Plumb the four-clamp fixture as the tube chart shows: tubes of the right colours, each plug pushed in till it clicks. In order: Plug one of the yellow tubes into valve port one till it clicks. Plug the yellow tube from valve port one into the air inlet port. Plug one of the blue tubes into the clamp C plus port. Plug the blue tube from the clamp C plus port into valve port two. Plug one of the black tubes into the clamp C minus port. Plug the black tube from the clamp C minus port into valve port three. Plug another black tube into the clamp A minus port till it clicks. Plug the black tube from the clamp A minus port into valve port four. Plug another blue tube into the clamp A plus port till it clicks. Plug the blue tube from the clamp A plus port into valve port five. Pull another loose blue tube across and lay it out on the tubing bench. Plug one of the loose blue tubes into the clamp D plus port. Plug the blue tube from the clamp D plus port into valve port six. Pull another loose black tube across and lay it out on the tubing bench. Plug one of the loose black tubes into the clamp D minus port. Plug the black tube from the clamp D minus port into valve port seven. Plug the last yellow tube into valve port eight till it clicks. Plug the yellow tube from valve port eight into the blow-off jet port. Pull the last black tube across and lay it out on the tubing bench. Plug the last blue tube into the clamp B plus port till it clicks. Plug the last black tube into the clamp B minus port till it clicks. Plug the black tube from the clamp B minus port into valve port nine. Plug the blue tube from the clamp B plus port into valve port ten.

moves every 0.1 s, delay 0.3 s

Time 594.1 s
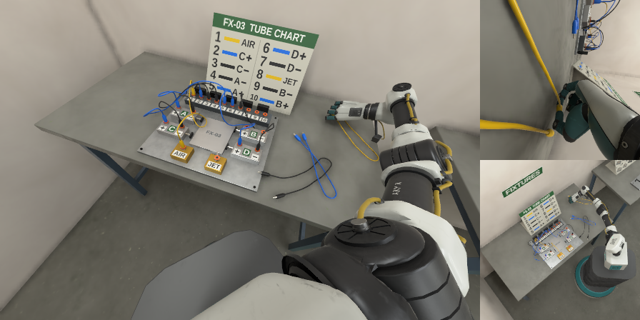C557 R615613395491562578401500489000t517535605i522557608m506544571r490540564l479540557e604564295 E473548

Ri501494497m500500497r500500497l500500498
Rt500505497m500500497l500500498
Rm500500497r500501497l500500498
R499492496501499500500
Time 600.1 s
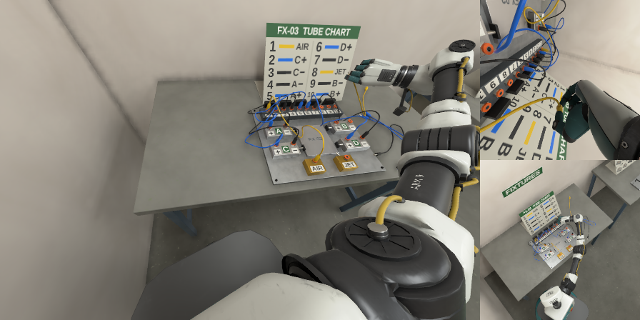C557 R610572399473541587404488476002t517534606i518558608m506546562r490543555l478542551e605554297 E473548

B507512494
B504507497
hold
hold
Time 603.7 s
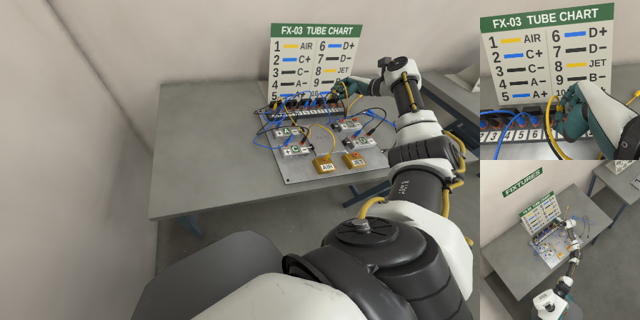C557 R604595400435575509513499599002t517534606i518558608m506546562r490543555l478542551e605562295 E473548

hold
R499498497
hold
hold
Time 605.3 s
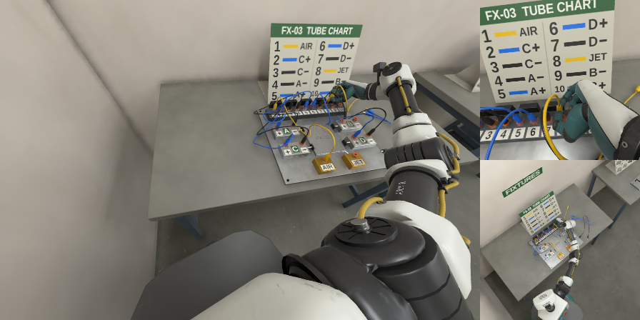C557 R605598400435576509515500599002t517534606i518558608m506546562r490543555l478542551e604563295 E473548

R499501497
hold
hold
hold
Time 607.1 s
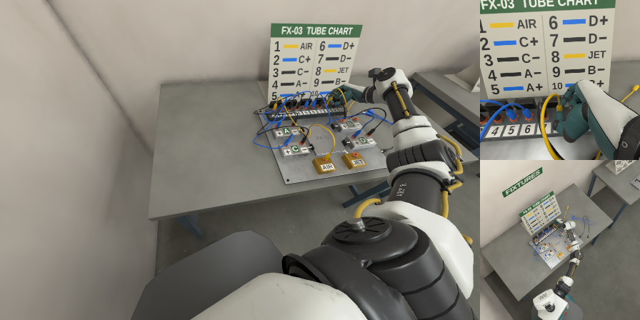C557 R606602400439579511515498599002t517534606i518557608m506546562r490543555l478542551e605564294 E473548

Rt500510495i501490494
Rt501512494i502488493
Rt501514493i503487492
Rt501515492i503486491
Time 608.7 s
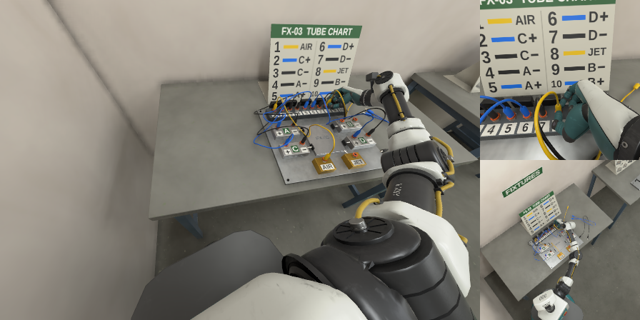C557 R607605401439579512515497599002t519534606i519557607m506546562r490543555l478542551e604566295 E473548

R498500497t500517490i503484490
R499496497500500500500t500506497i501494497
R499495497t500499500i500501500
R499494497t501496501i500503500
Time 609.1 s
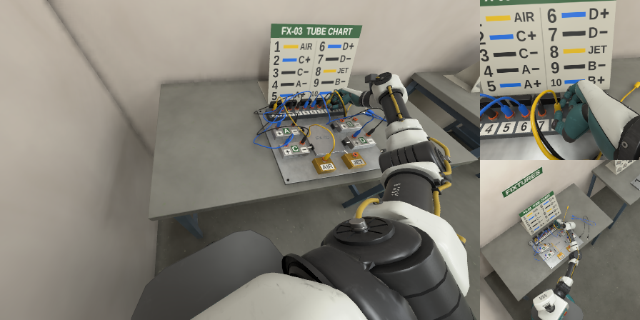C557 R607606400439579511515498599002t519534606i519557607m506546562r490543555l478542551e604566295 E473548

Rt501494501i500505500
R500494497t500493500i499507500m500499505r500498504l501498503
R504490496t499497499m500499506l500499503
R508483496501500499500t499500499i499504500m500498508r500498507l500499504
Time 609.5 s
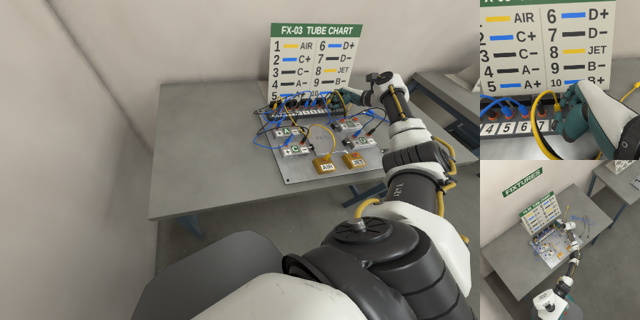C557 R607605400439579511515498599006t519531607i519559607m506546562r490543555l478542551e604565294 E473548

R512472495501499498500m500499507r500500504l500499502
R513464495501498496500t499501500i500501501r500500503l501498504
R510460496502497493500m500500503r500500502
R505462497503496490500m500500502r500500502l501499503
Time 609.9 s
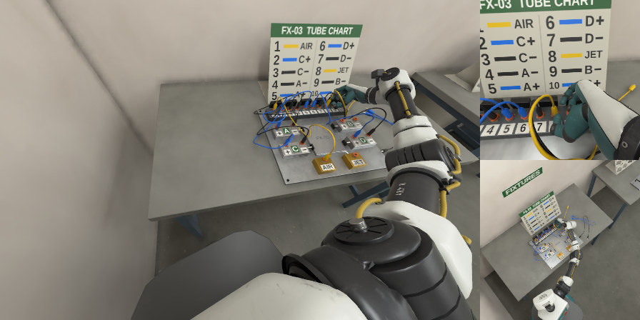C557 R609601399440579512515497599011t518528606i518565607m506544570r490541561l478541554e605564294 E473548

R501468497503496490500r500500502l500500502
R500476497502497491500r500500502
R500486497501498495500l500500501
Rr500499501
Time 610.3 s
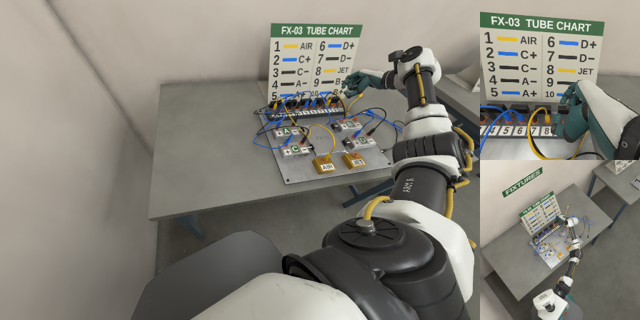C557 R614587399448585511510493599011t517529606i518566608m506543574r490541564l479539558e605559296 E473548

hold
hold
hold
R498498497
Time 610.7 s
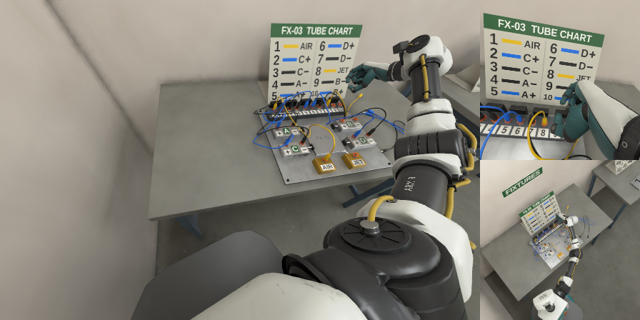C557 R614582399453588511507491599011t517529606i518566608m506543574r490540566l479539559e604557297 E473548

hold
R498499497
R498499497
hold
R498498497
hold
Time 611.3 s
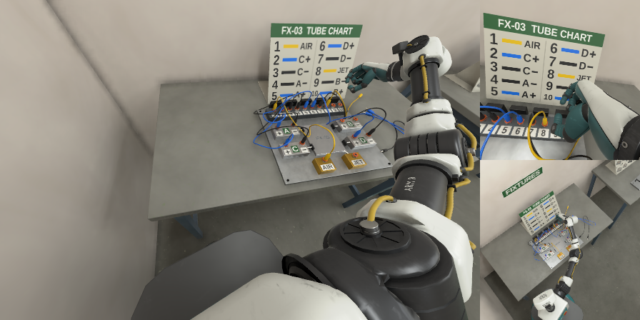C557 R614583399453587511507491599011t517529606i518566608m506543574r490540566l479539559e604557297 E473548

hold
B500499500
B498497502
B496493504
B493489505
B491485506
B489481509
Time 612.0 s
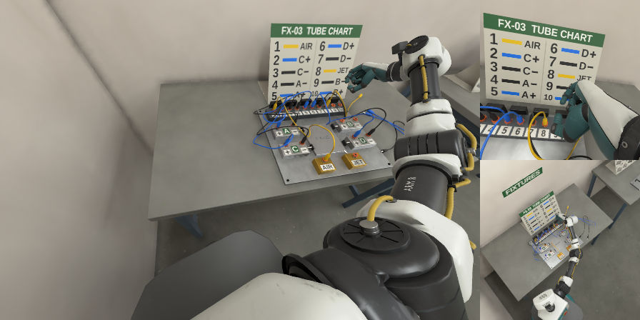C557 R614583399453588511507491599011t517529606i518566608m506543574r490540566l479539559e605557297 E473548

B487478511
B486475512
B484472513
B482469514
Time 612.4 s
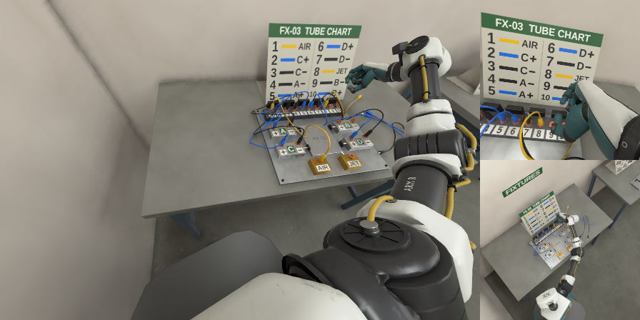C557 R614583399453587511507491599011t517529606i518566608m506543574r490540566l479539559e606557297 E473548

B481467515
B481465516
B480463517
B479462518
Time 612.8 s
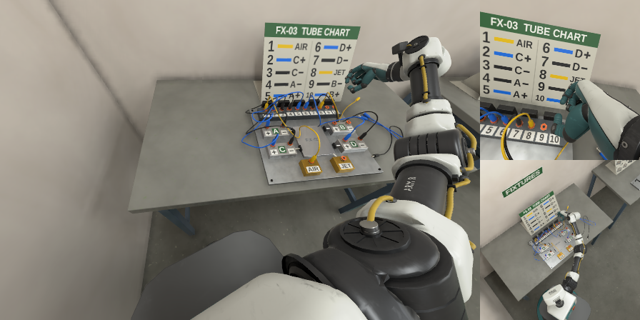C557 R614583399453587511507491599011t517529606i518566608m506543574r490540566l479539559e606557297 E473548

B478461518
B477461518
B477460519
B478460519
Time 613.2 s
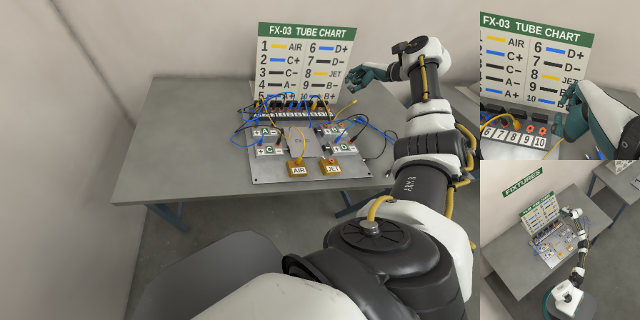C557 R614583399453587511507491599011t517529606i518566608m506543574r490540566l479539559e606557297 E473548

B478462518
B479463517
B480464517
B480465516
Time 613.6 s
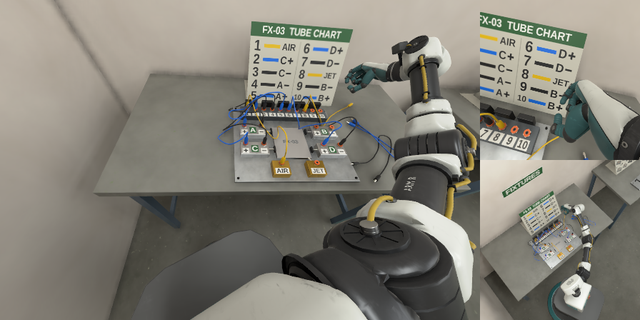C557 R614582399453587511507491599011t517529606i518566608m506543574r490540566l479539559e604557297 E473548

B481468515
B483470514
B485472513
B486476511
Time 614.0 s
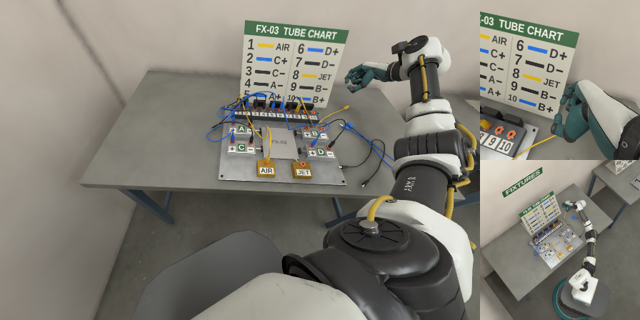C557 R614583399453587511507491599011t517529606i518566608m506543574r490540566l479539559e606557297 E473548

B488479510
B490482509
B492486507
B494490505
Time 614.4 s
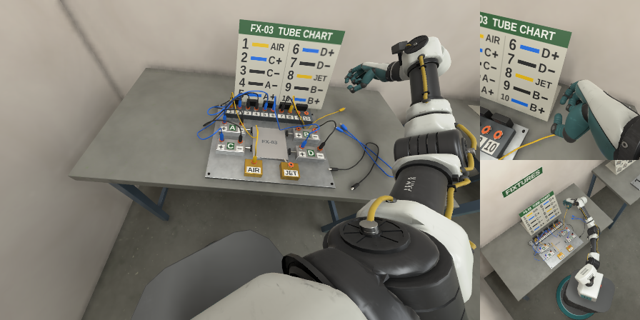C557 R614583399453587511507491599011t517529606i518566608m506543574r490540566l479539559e605557297 E473548

B496493503
hold
hold
hold
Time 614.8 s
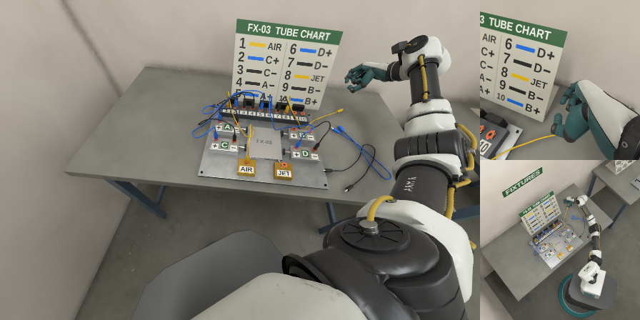C557 R613583399453587511507491599011t517529606i518566608m506543574r490540566l479539559e604557296 E473548

hold
hold
R501493497501498495500
R502487497503496490500
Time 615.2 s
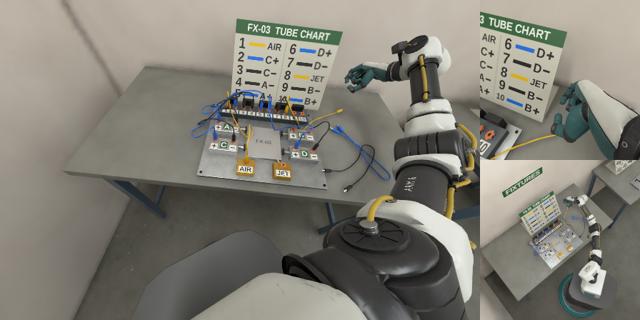C557 R614582399453588511507491599011t517529606i518566608m506543574r490540566l479539559e605557296 E473548

R503485498504493484500
R505489498505491479500
R505494499505489476500
R508497499505489475500
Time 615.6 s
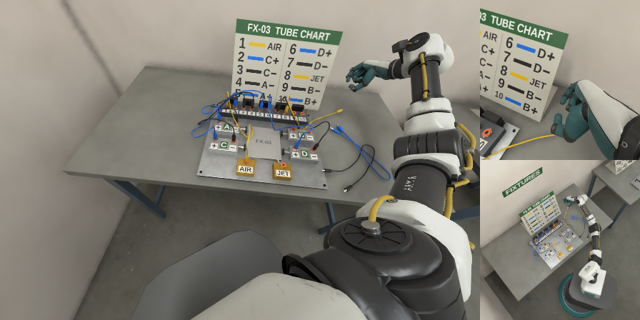C557 R615580399461591512502488599011t517529606i518566608m506543574r490540566l479539559e604557297 E473548

R508498500505489475500
R508499500504489474500
R507502500504488474500
R507510500504488475500
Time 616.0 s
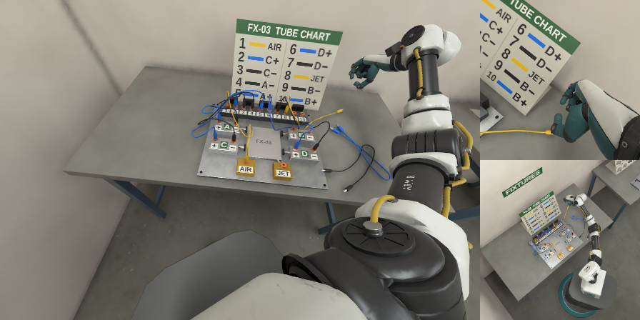C557 R619579400487598514485485598011t517529606i518566608m506543574r490540566l479539559e603558298 E473548

R507523499503490477500
R505534498502491480500
R503541498502492482500
R503543498502493484500
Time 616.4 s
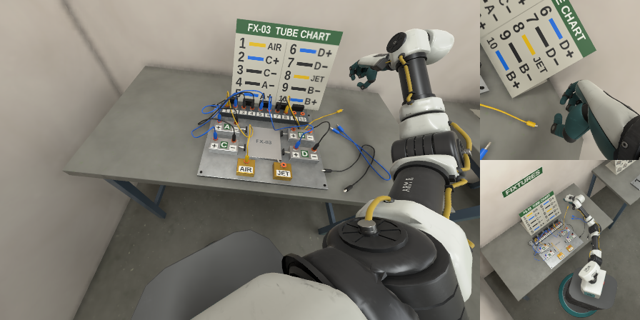C557 R624582402524595521462490592011t517529606i518566608m506543574r490540566l479539559e606558294 E473548

R502539497501495488500
R501529497
R500518496
R499508496
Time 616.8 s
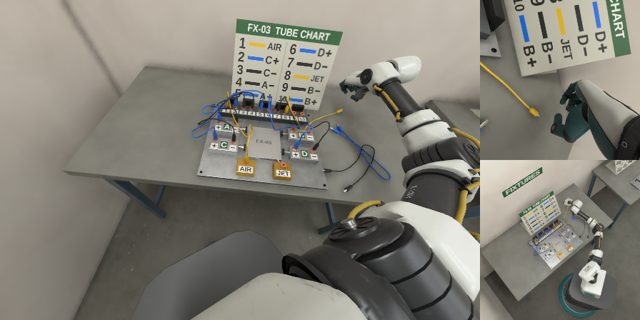C557 R626597402542587525452498588011t517529606i518566608m506543574r490540566l479539559e609559290 E473548

R499502497
hold
hold
R499498497
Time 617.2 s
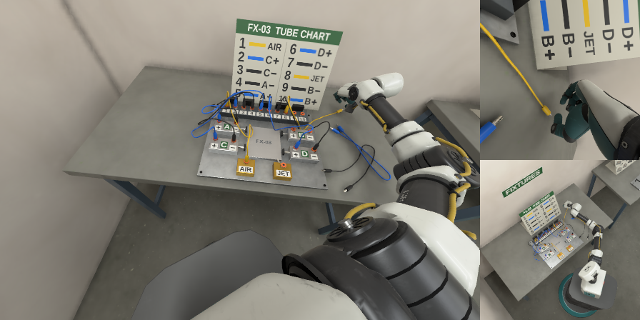C557 R627606402546585526450500586011t517529606i518566608m506543574r490540566l479539559e608564289 E473548

hold
hold
hold
hold
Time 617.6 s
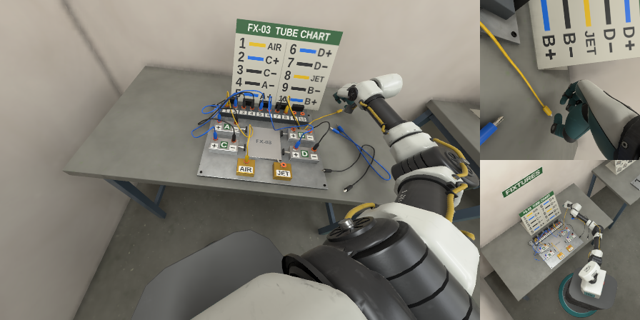C557 R627607402546585526450500587011t517529606i518566608m506543574r490540566l479539559e608564289 E473548

R500497497
R501497497
hold
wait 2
R502505498502500498500
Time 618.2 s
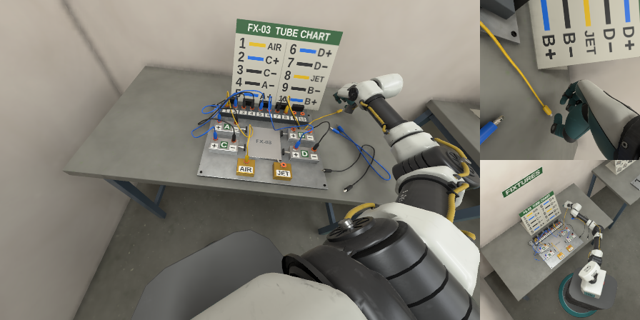C557 R627606402546585526450500587011t517529606i518566608m506543574r490540566l479539559e608564289 E473548

R504512499503499496500
R505517500503499495500
R505515501503499495500
R503513500502500496500
R500510499
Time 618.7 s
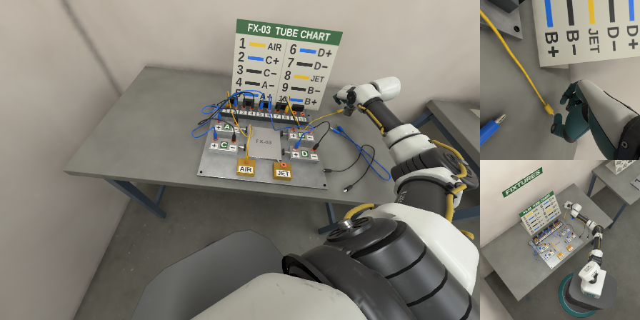C557 R629610402548583529449500586011t517529606i518566608m506543574r490540566l479539559e607568289 E473548

R499507498
R499505497t500505500i500495500
R499502497
R499502497i500495500
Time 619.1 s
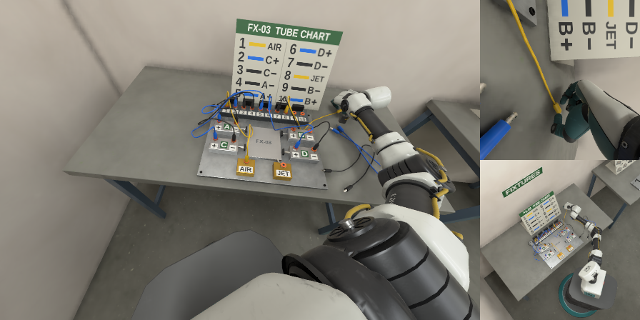C557 R630616403552580530449500586011t517529606i518566608m506543574r490540566l479539559e605573289 E473548

Ri501495500
Rt500501500i501495500
Rt500501500i501495500
R500501497t501500500i499500500
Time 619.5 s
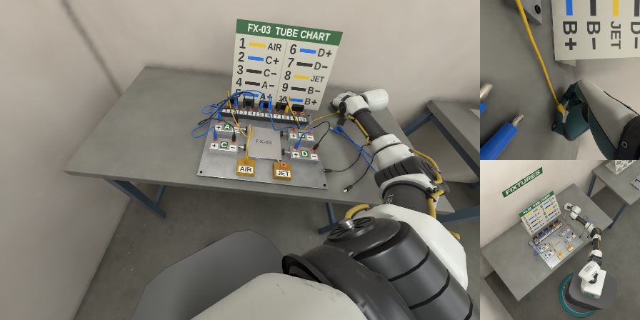C557 R630617404552580531449500586004t517533606i518562608m506543574r490540566l479539559e604574290 E473548

R500499497t501504498i501495498m500500499r500500499l500500499
R500495497t501510494i502490494m500500497r500500497l500500498
R500490497t502514492i503486492l501500497
R499485498t501512493i502488493m500500497r500500497l501501497
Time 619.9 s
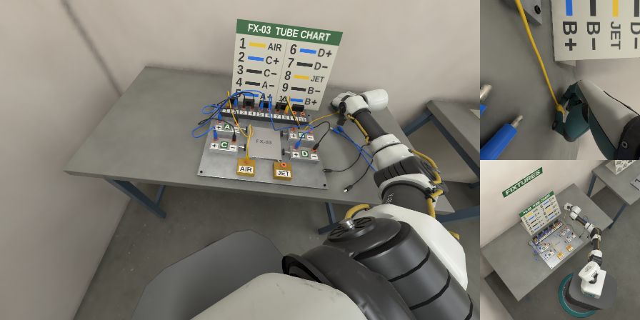C557 R630617404552580531449500586002t517534606i518559608m506543574r490540566l479539559e604574290 E473548

R499481497t501509496i502491496m500500497r500500497
R499482497t500506497i501493497m500500497r500500497l501501498
R500487498m500500497r500500497l500500498
Rm500500497r500500497l500500498
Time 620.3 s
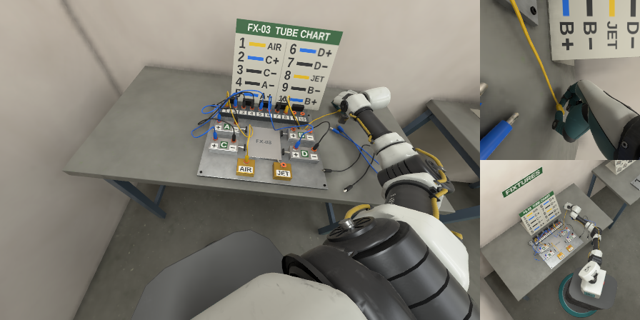C557 R630614403552580530449500586001t518534606i518558607m506543571r490540563l479539556e605572289 E473548

R499497497m500500497l500500498
R499497497m500500497r500501497l500501498
hold
Rm500501498l500501499
